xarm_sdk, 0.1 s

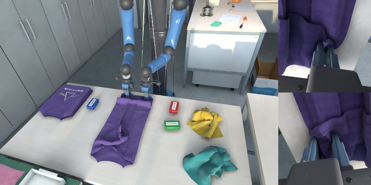R 566 -77 816, 10 1 -100, 100 0 10, 28. L 566 74 817, 8 0 -100, -100 0 -8, 5. Base. Camera 1544 420 1713, -72 -30 -63, -32 94 -8
right.set_servo_cartesian([565.6, -76.6, 816.4, 174.3, -0.3, 90.3])
right.set_gripper_position(251)
left.set_servo_cartesian([566.0, 73.6, 816.6, -175.5, 0.2, -89.7])
left.set_gripper_position(47)
base.move(0.0, 0.0, 0.0)

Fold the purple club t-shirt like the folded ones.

right.set_servo_cartesian([568.3, -76.5, 811.1, 174.3, 0.3, 90.3])
right.set_gripper_position(197)
left.set_servo_cartesian([566.5, 74.4, 811.2, -175.9, 0.3, -89.7])
left.set_gripper_position(62)
base.move(0.1, 0.0, 0.0)
